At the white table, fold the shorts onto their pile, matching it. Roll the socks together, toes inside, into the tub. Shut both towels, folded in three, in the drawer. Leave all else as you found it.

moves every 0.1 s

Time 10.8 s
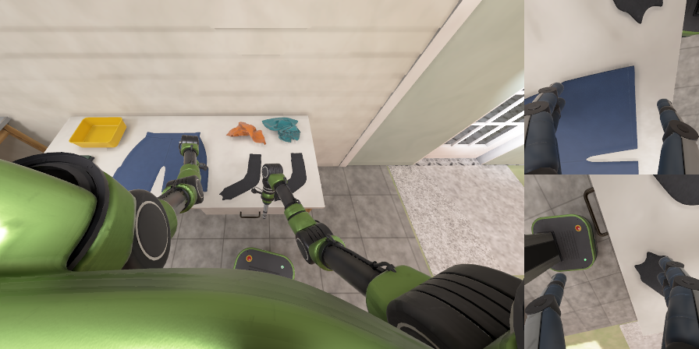C562 R506724324500600500523500597126t500425646i512574647m488574647e541647263 L407724364500600500477500403126t500575645i512426647m488426647e434638303

R501499499 L501499499
B500501500
B501505501
B502511502
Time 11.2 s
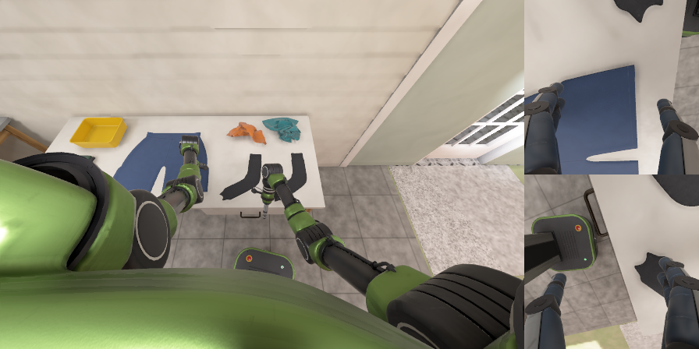C562 R506724324500600500523500597126t500425646i512574647m488574647e541647263 L407724365500600500477500403126t500575645i512426647m488426647e433638304

B504517503
L498500499 B505522505
B506528506
B507533507
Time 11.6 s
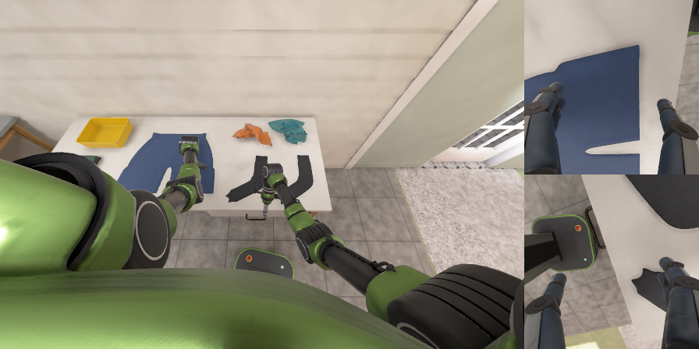C562 R506724324500600500523500597126t500425646i512574647m488574647e542646262 L407724364500600500477500403126t500575645i512426647m488426647e435638303

B508538507
B509542508
B510546509
B511550510
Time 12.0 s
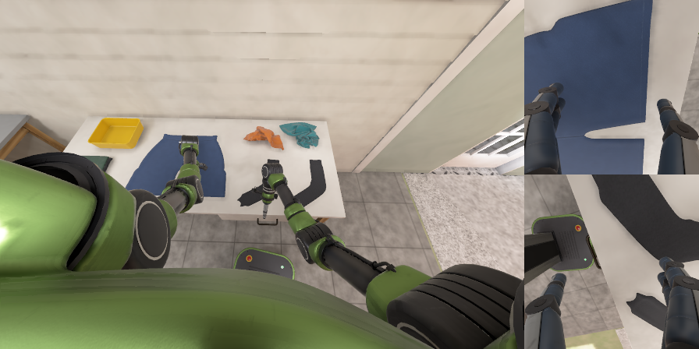C562 R506724324500600500523500597126t500425646i512574647m488574647e543647262 L407724364500600500477500403126t500575645i512426647m488426647e436638303

B511554511
B512557512
B513560513
B513563513
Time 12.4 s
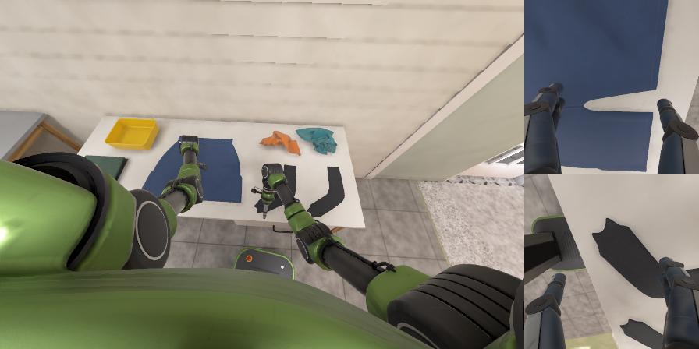C562 R506724324500600500523500597126t500425646i512574647m488574647e544647262 L407724364500600500477500403126t500575645i512426647m488426647e437638302

B513565513
B514566513
B514567513
B514568514
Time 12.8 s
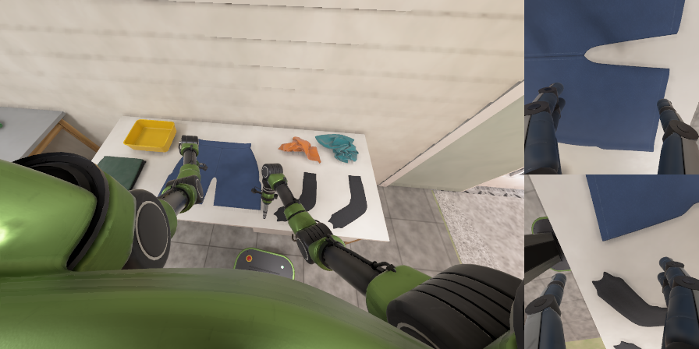C562 R506724324500600500523500597126t500425646i512574647m488574647e545647261 L407724364500600500477500403126t500575645i512426647m488426647e437638302

B514568514
B514568514
B514567513
B514565513
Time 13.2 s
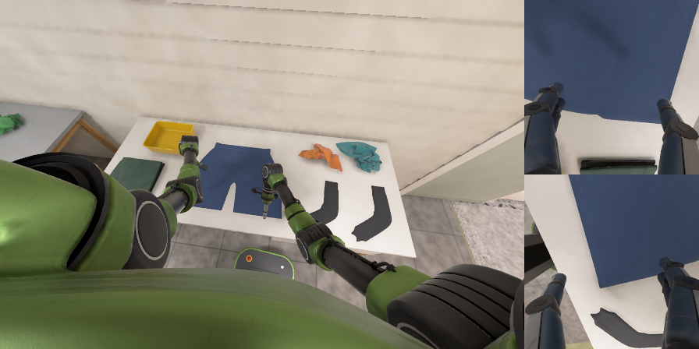C562 R507724324500600500523500597126t500425646i512574647m488574647e541647263 L407724364500600500477500403126t500575645i512426647m488426647e434638303

B514563513
B513561513
B512559512
B511556511
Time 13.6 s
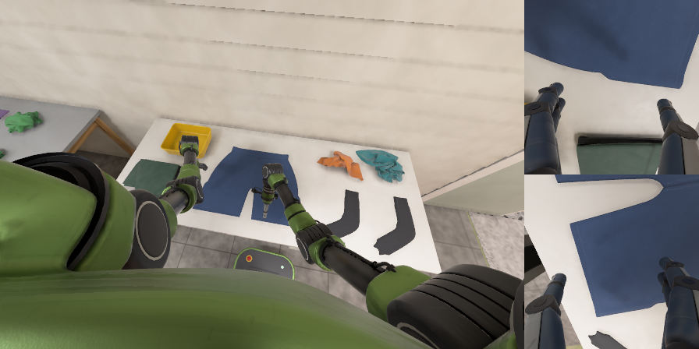C562 R507724324500600500523500597126t500425646i512574647m488574647e545647261 L407725364500600500477500403126t500575645i512426647m488426647e437639302

B511552510
B510548510
B509544509
B508540508
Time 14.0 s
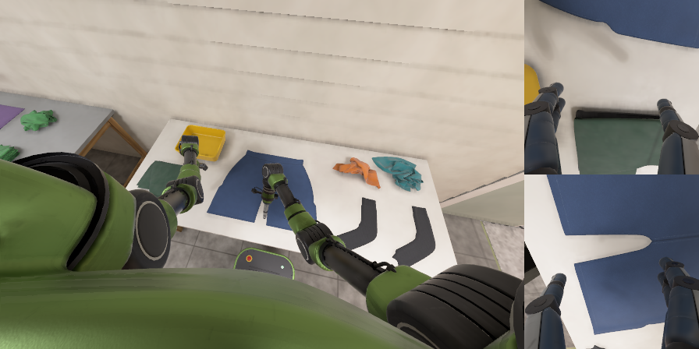C562 R507724324500600500523500597126t500425646i512574647m488574647e544647261 L408725364500600500477500403126t500575645i512426647m488426647e436639302

B508535507
B507530506
B506524505
B504519504
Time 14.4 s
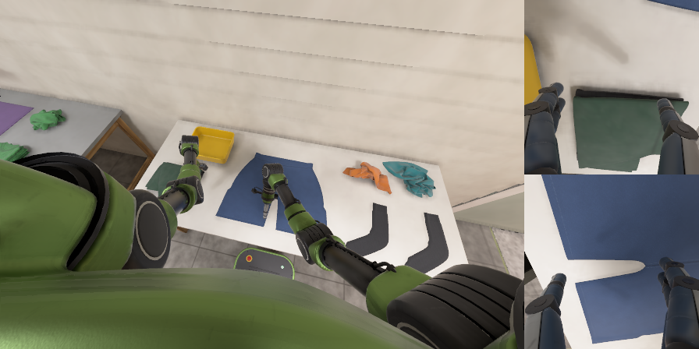C562 R507724324500600500523500597126t500425646i512574647m488574647e543647262 L408725364500600500477500403126t500575645i512426647m488426647e436639302

B503513503
B501508501
hold
hold
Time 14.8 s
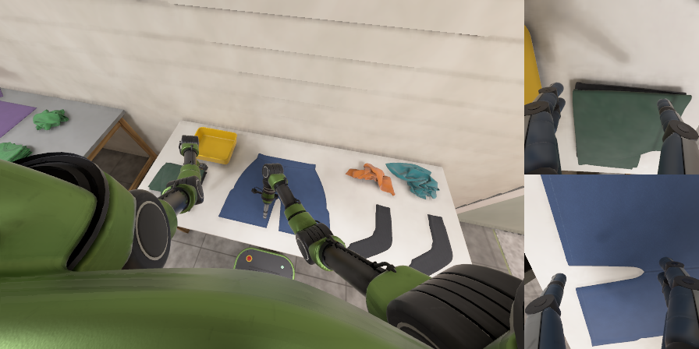C562 R507724324500600500523500597126t500425646i512574647m488574647e542647262 L408724364500600500477500403126t500575645i512426647m488426647e434639303

hold
hold
hold
hold
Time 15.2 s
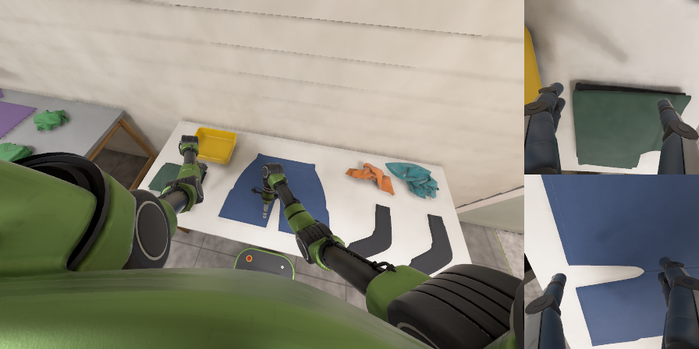C562 R506724324500600500523500597126t500425646i512574647m488574647e541647263 L407724364500600500477500403126t500575645i512426647m488426647e433638303

B500495505
B500485516
B499472531
B499460545
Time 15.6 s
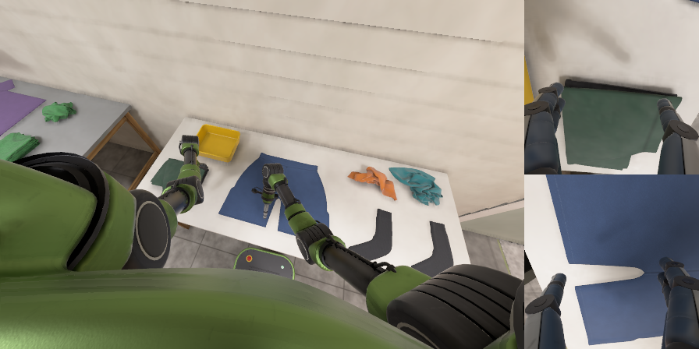C562 R508724323500600500523500597126t500425646i512574647m488574647e543647262 L409725364501600499477500403126t500575645i512426647m488426647e436639304

B500449556
B501440565
B501435571
B501433575
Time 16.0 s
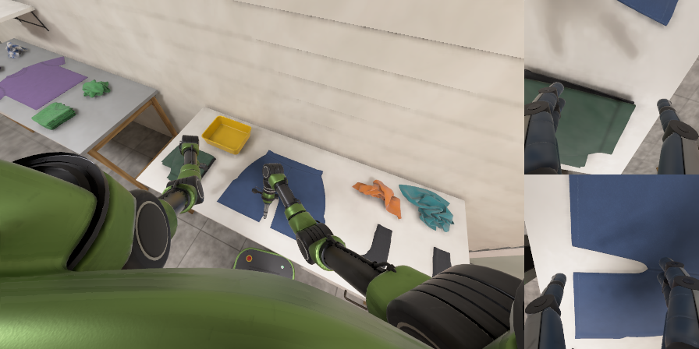C562 R507724324500600500523500597126t500425646i512574647m488574647e539647263 L408724365500600500477500403126t500575645i512426647m488426647e433639306

B502432576
B502434573
B501440567
B501448559
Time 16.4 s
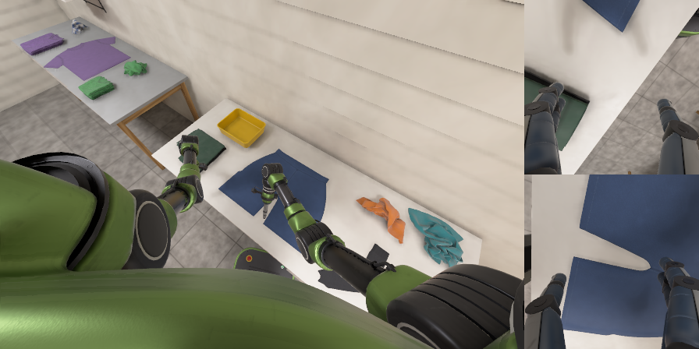C562 R506724324500600500523500597126t500425646i512574647m488574647e539646264 L407724365500600500477500403126t500575645i512426647m488426647e432638306

B500457548
B500468535
B499481521
hold
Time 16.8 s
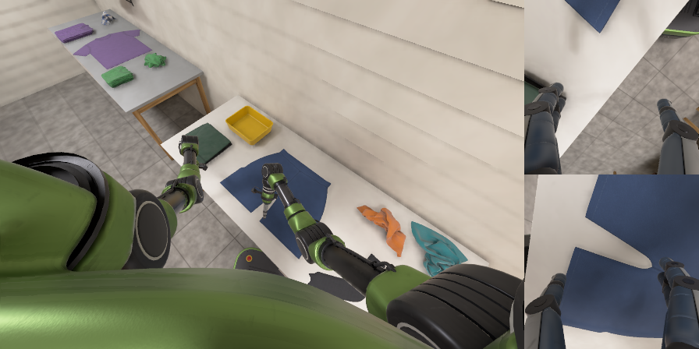C562 R505724324500600500523500597126t500425646i512574647m488574647e539646264 L406724365500600500477500403126t500575645i512426647m488426647e431638304

hold
hold
hold
hold
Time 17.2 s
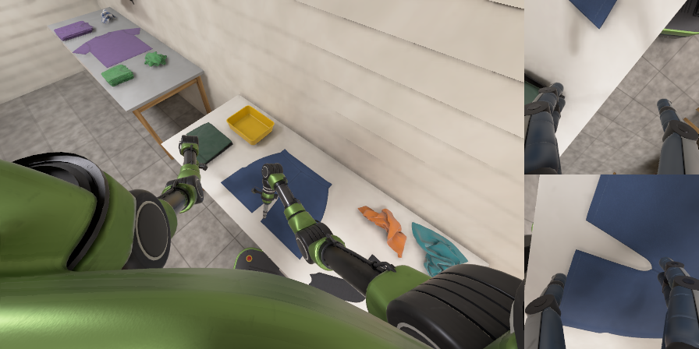C562 R507724324500600500523500597126t500425646i512574647m488574647e542646263 L408725364500600500477500403126t500575645i512426647m488426647e435638303

hold
hold
hold
hold
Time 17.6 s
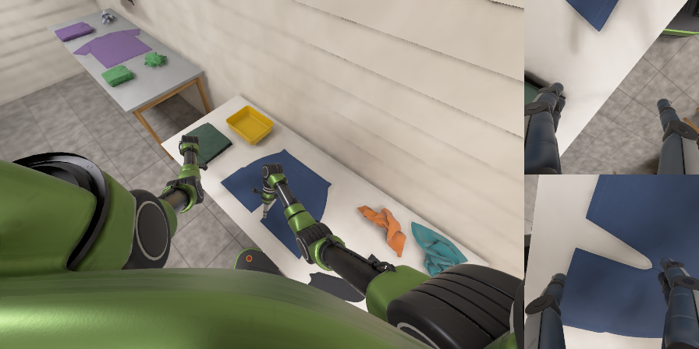C562 R506724324500600500523500597126t500425646i512574647m488574647e541647263 L407724364500600500477500403126t500575645i512426647m488426647e433639303

hold
hold
hold
R505499502501503500500t500502500i500498500m500498500 L509499503502499501500t500497500i500503500m500503500
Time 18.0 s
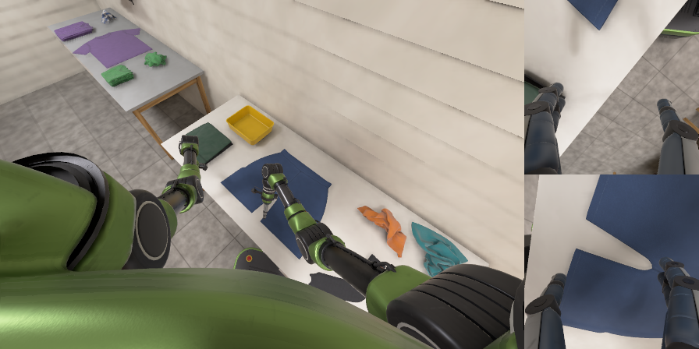C562 R507724324500600500523500597126t500425646i512574647m488574647e542647263 L407724364500600500477500403126t500575645i512426647m488426647e434638303

R508498507501506499500t500511500i500489500m500489500 L519500509505498503500t500489500i500511500m500511500
R513497514502510499500t500512500i500488500m500488500 L532501517508497505500t500488500i500512500m500512500
R517496519503514498500t500511499i500489499m500489499 L542501522511496506500t500489500i500511500m500511500
R521495521503516498500t500510499i500490499m500490499 L550500524513495506500t500489500i500511500m500511500
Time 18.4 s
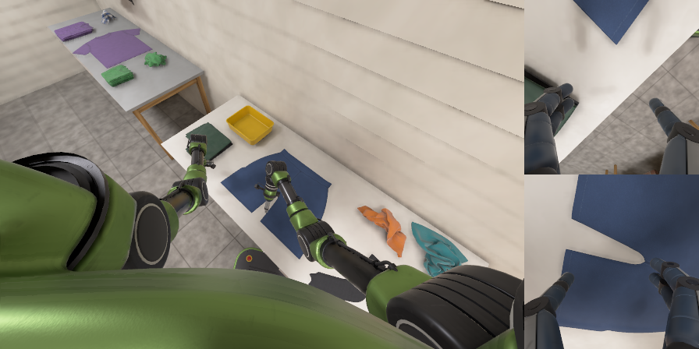C562 R511724329502600502534498594104t500438646i512560647m488560647e543646264 L418725371495599509481508402105t500562646i512440647m488440647e438640302

R522495521503517498500t500511500i500489500m500489500 L554499522513494505500t500489500i500511500m500511500
R523495521503517498500t500512500i500488500m500488500 L556498519513494504500t500489500i500511500m500511500
R523495520503517498500t500513500i500487500m500487500 L556497516513493503500t500489500i500511500m500511500
R524494520503518498500t500512500i500488500m500488500 L557497512513493502500t500489500i500511500m500511500
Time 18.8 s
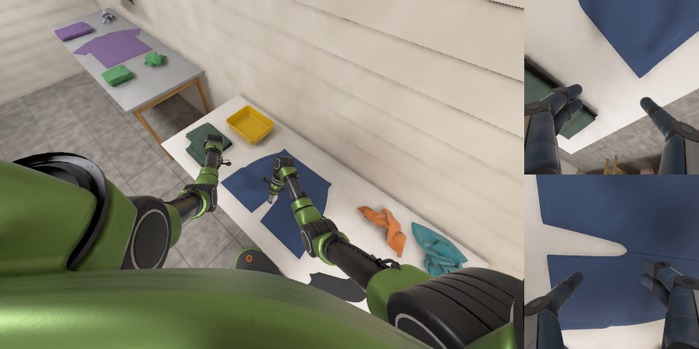C562 R518722336505600504552494585076t500453645i512546647m488546647e545645267 L436725378488597523487521403078t500548646i512453647m488453647e446642299

R525494519503518498500t500512500i500488500m500488500 L558496509512493501500t500489500i500511500m500511500
R525494518503518499500t500512500i500488500m500488500 L559496505512493500500t500489500i500512500m500512500
R526494518503518499500t500512500i500488500m500488500 L559495502511492499500t500489500i500512500m500512500
R526494517503517499500t500507499i500495499m500495499 L559494499511492498500t500497499i500502499m500502499
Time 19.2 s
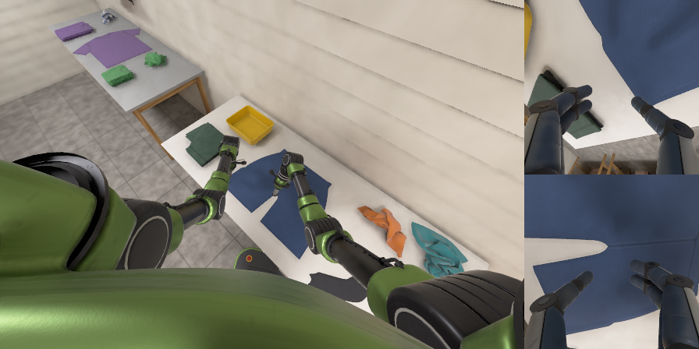C562 R525721342507600506567491574051t500465646i512534647m488534647e548645268 L452724380485593533494533406055t500537646i512465647m488465647e453645294

R527494517502517499500t500502500i500498500m500498500 L558494495510491497500t500487497i500509498m500509498
R527494516502517499500t500506499i500495499m500495499 L558493492509491496500t500498500i500501500m500501500
R527493515502518499500t500515496i500488498m500488498 L557494488508491496500t500489498i500509499m500509499
R527493514502518499500t500503500i500498500m500498500 L556493485508492495500t500501501i500501501m500501501
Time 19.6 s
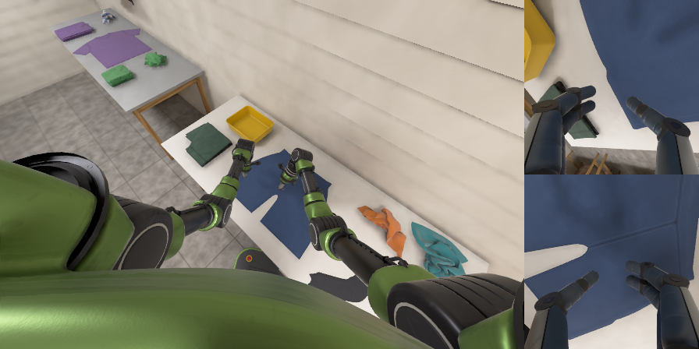C562 R535718349510599506582488556031t500477643i512525645m488525645e551644270 L474721378484589542507544410039t500528644i512471646m488471646e458647289

R527493513501518499500t500496501 L555494481507492495500t500493498i500505499m500505499
R527494512501518499500 L554493478506491494500t500503502i500499501m500499501
R528494512501517500500t500496501 L553493476505491494500t500503501
R528493511501517500500 L552493473504491493500
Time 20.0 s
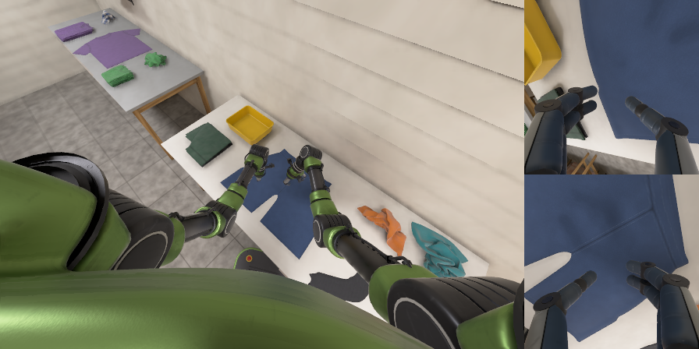C562 R545717353511599505592488538041t500470645i512528646m488528646e554644272 L492719371485587547519549415040t500529645i512471647m488471647e461649283

R527493511501517500500 L550493470503491493500
R527493510501517500500 L548493467502491493500
R527493510501517500500 L546493464501491492500
R527493508501517500500 L544493462500492492500
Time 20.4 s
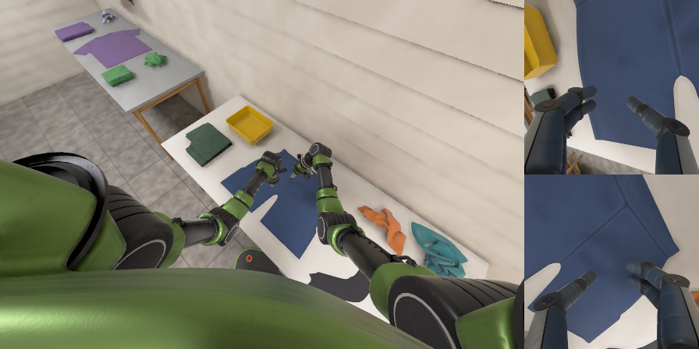C562 R552715357512599503597488522041t500470645i512529646m488529646e558643273 L507717362486587547530549418042t500530645i512471647m488471647e463650277

R527493508501517500500 L542493460499492492500
R527493507501516501500 L540493458499492493500
R527493507501516501500 L538493456498492493500
R526493506501516501500 L536493454497492493500
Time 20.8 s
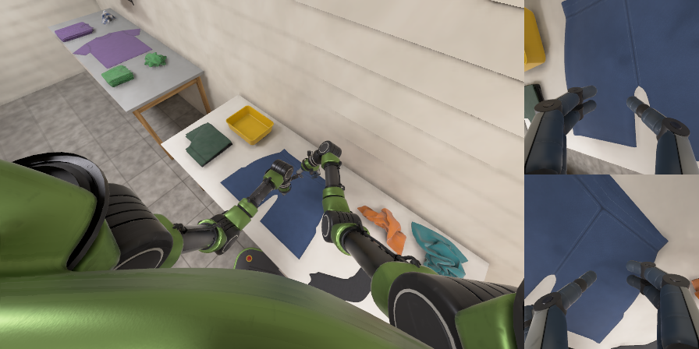C562 R563712360511599502599489500041t500470645i512529646m488529646e561642274 L522715346489589545543545422042t500530645i512471647m488471647e463652271

R526492506501516501500 L534493453496492492500
R526492506501516501500 L531494452495492492500
R526492505501516501500 L529493451494493493500
R525493504501516501500 L527493450493493494500
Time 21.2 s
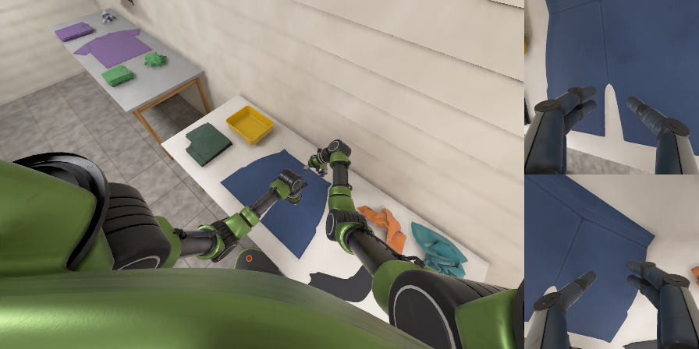C562 R572710362510599500598490482041t500470645i512529646m488529646e565642274 L533713330493592539554537424042t500530645i512471647m488471647e462653266

R525493503501515502500 L525492448493493494500
R525493503501515502500 L523492447492493494500
R525493503501515502500 L520492446492493494500
R525493502501515502500 L518492446491494495500
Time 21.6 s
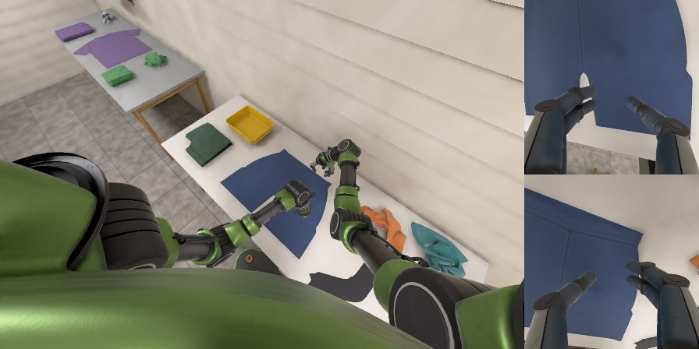C562 R580708363508600500593493464041t500470645i512529646m488529646e568641274 L541710313496595530562526426042t500530645i512471647m488471647e460653261

R524493502501514502500 L516491445490494496500
R524492502500514502500 L514491445490495496500
R524492502501514502500 L512490444489495496500
R524492501501514502500 L509490444489495497500
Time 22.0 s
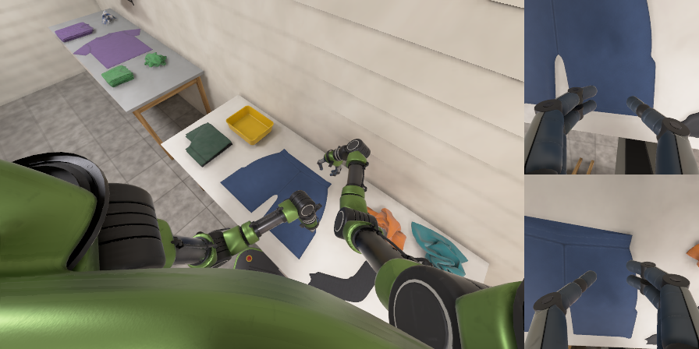C562 R588706364505600499587495451041t500470645i512529646m488529646e571640275 L545708296498598521567517427042t500530645i512471647m488471647e458654258

R523493500501514502500 L507489444488495497500
R523492500501514502500 L505488444488495498500
R522492500501513503500 L503488445488496498500
R519493500501511502500 L501490452490496499500
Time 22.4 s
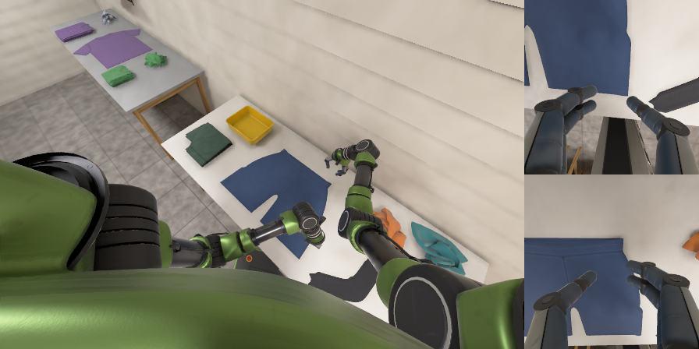C562 R596704365501600500577499436041t500470645i512529646m488529646e574640274 L548704275500600506571504430042t500530645i512471647m488471647e455655255

R515495500501509502500 L500492463492497500500
R509497499 L499495477
L499497489497500500500
R500499499500501500500
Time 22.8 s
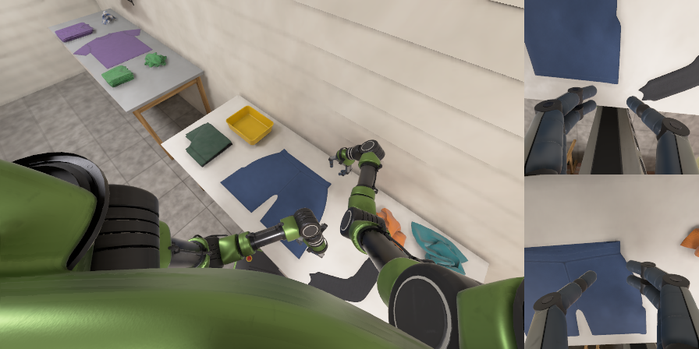C562 R600703365500600500573500432041t500470645i512529646m488529646e576640274 L548702268499600500573501431042t500530645i512471647m488471647e453655254

hold
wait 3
R499498499
R498498499 L498499499
R498498498
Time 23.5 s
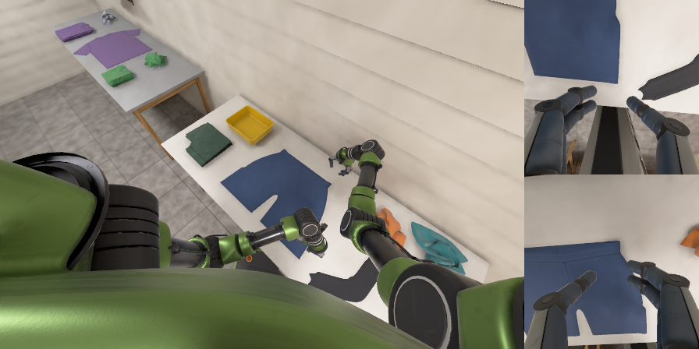C562 R600703365500600500573500431041t500470645i512529646m488529646e576640274 L548702268499600500573500431042t500530645i512471647m488471647e453655254

hold
hold
hold
L499500499
R499502500e500503502 L499503499e500504500
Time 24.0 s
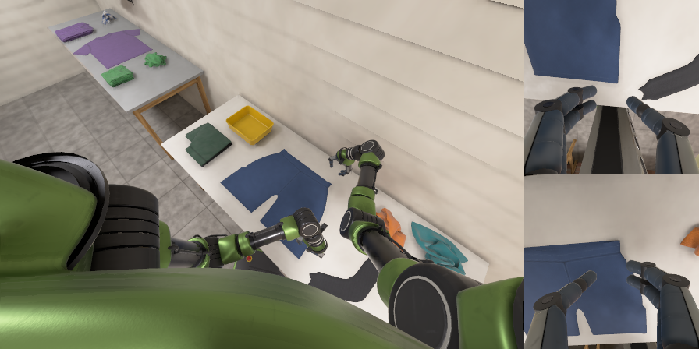C562 R599703364500600500573500431041t500470645i512529646m488529646e576640274 L548702267499600500573500431042t500530645i512471647m488471647e453655254

R499508500e500509502 L499510499e500510500
R499517499e500517502 L499518499e500518500
R499525499e500522501 L499525499e500523500
R499532499e500525502 L499532499e500526500
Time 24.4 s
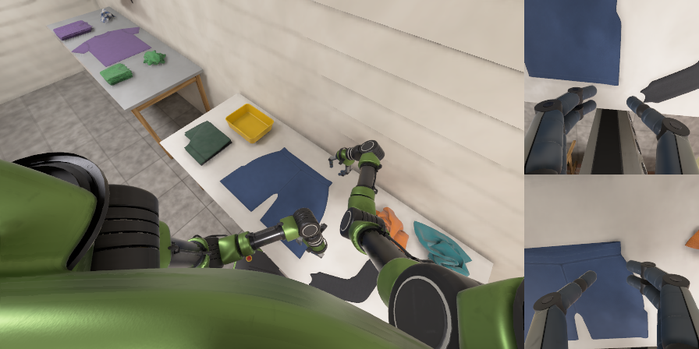C562 R599703364500600500573500431041t500470645i512529646m488529646e576639274 L548703267499600500573500431042t500530645i512471647m488471647e453654254

R499531499e500526502 L499531499e500527500
R499528499e500526501 L499529499e500527500
R499525499e500526501 L499525499e500527500
R499524499e500526501 L499525499e500527500
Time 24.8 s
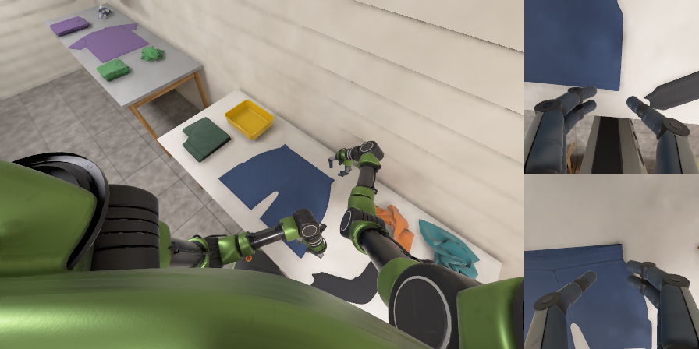C562 R599704364500600500573500431041t500470645i512529646m488529646e576639274 L548704267499600500573500431042t500530645i512471647m488471647e453654254

R499526499e500526501 L499527499e500527500
R499525499e500526501 L499526499e500527500
R499526499e500526501 L499526500e500527500
R499526499e500526501 L499526500e500527500
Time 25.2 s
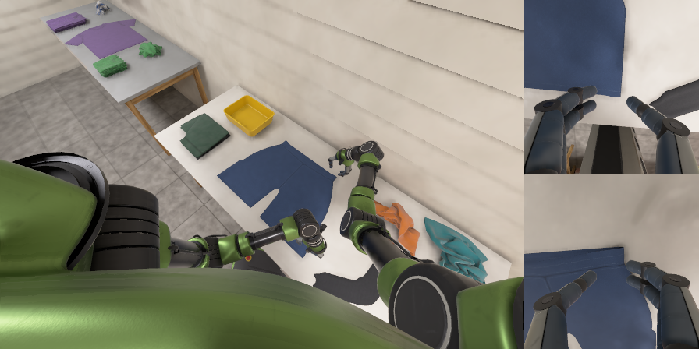C562 R599704364500600500573500431041t500470645i512529646m488529646e576639274 L548704267499600500573500431042t500530645i512471647m488471647e453654254

R499526499e500526501 L499526500e500527500
R499524499e500526501 L499524499e501527500
R499518500e500526501 L500519499e501527500
R499511500e500518501 L500511499e501519500
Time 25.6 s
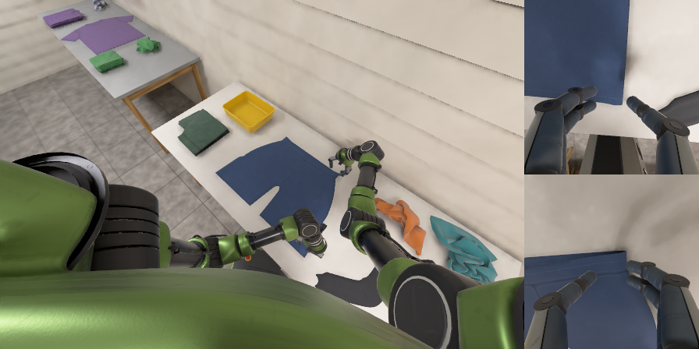C562 R599703364500600500573500432041t500470645i512529646m488529646e576639274 L548703267499600500573500431042t500530645i512471647m488471647e453654254

hold
R499500499 L499501499
hold
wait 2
R499503498 L499503499
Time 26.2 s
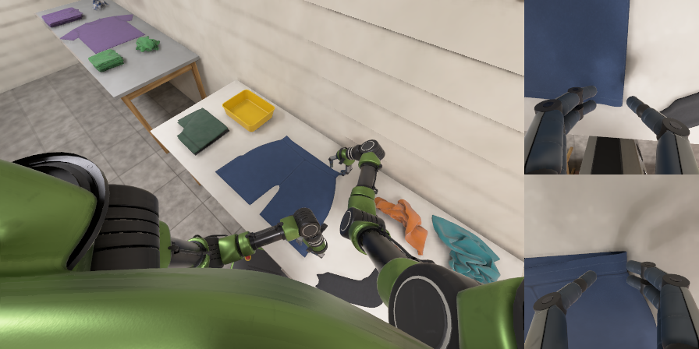C562 R599702364500600500573500432041t500470645i512529646m488529646e576640274 L548702267499600500573500431042t500530645i512471647m488471647e453655254

R499506497 L498507499
R499511495 L497512499
R499514495 L497515499500499499500
R499514495 L497515499
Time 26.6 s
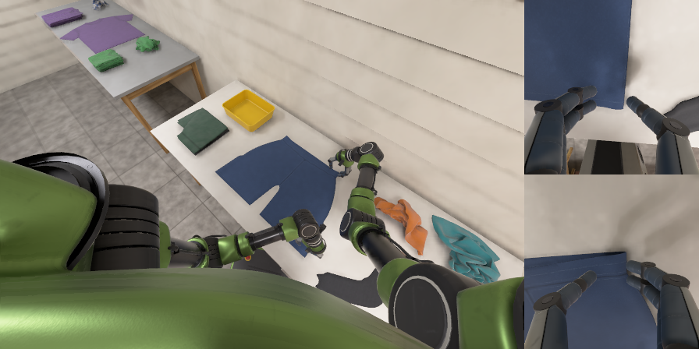C562 R599705363500600500573500431041t500470645i512529646m488529646e576640273 L547705267499600500573500431042t500530645i512471647m488471647e452655254

R498511495 L497512499
R499506497 L498507499
hold
hold
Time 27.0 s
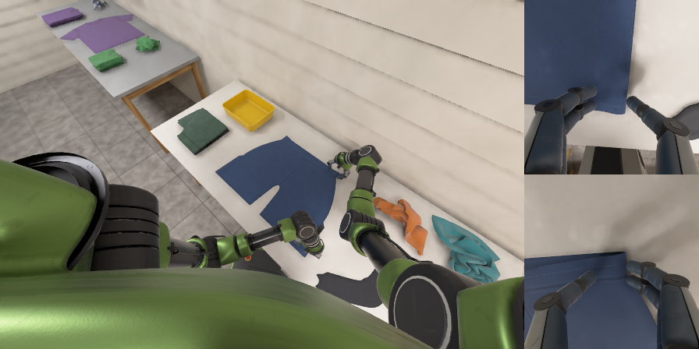C562 R599709362500600500573500431041t500470645i512529646m488529646e576641273 L547709267500600500573500432042t500530645i512471647m488471647e451655254

R499499499 L499500499
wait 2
R499500499 L499500499
R499501499 L499502499
R499502499 L499503499
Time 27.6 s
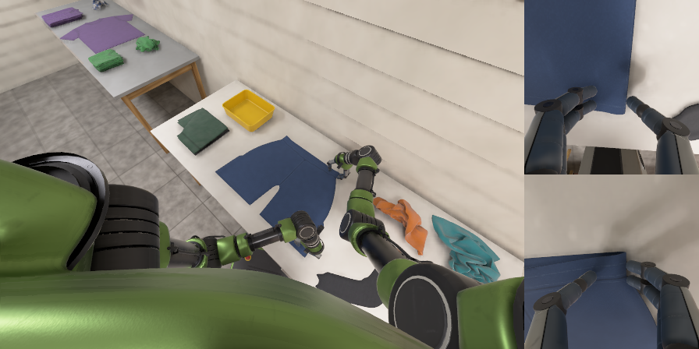C562 R599709362500600500573500431041t500470645i512529646m488529646e576641272 L547709267500600500573500432042t500530645i512471647m488471647e451655254

R499503500 L499504499
R499503500 L499504499
R499503500 L499504499
R499503499 L499503500
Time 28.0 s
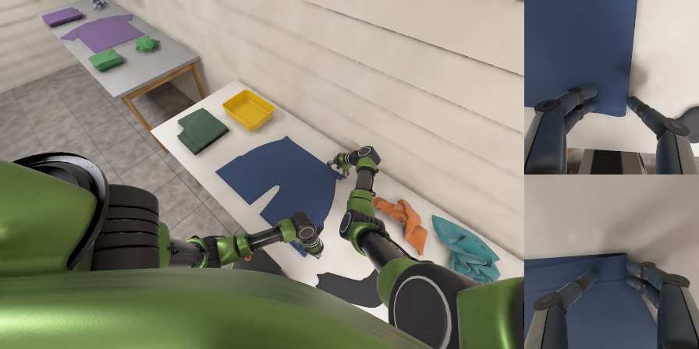C562 R599710362500600500573500432041t500470645i512529646m488529646e576640273 L547710267500600500573500432042t500530645i512471647m488471647e451655254

R499503499 L499503500
R499504499 L499503500
R499504499 L499504499
R499504499
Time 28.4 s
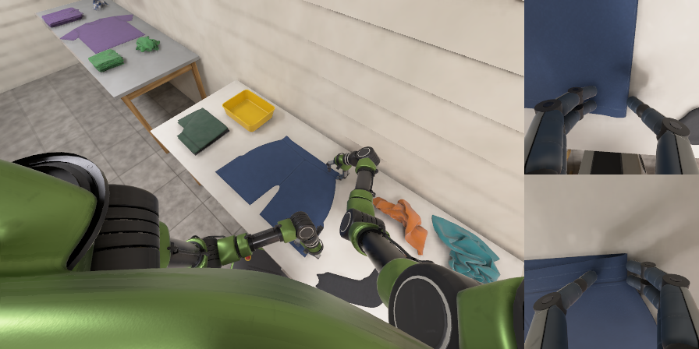C562 R599711363500600501573500432041t500471645i512529646m488529646e576640273 L547711267500600500573500432042t500530645i512471647m488471647e451655254

R500503499
Rt500499501 L499503500500500500500
Li500499500m500499500
hold
Rt500498501 L500502499
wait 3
R499503499t500504500i500496500m500496500 L499502500t500495500i500504501m500504501
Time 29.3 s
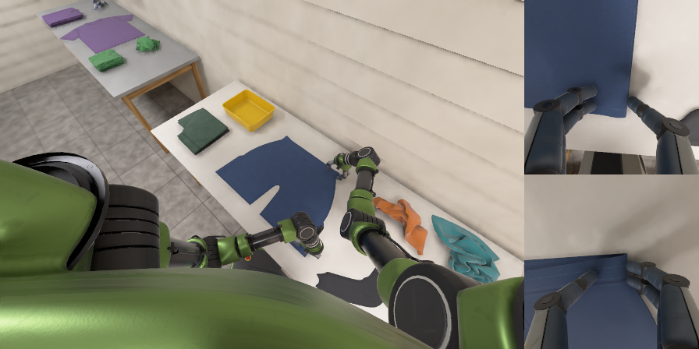C561 R600711363499600501573501432041t500470645i512529646m488529646e577640274 L547711267500600500573500432042t500530645i512471646m488471646e452655254

R498502499t500505500 L498502501
R498502500 Lt500495500
R498502500t500505500i500496500m500496500 L497502501t500495500i500505500m500505500
R498503500t500505500i500496500m500496500 L498502501t500495500i500505500m500505500
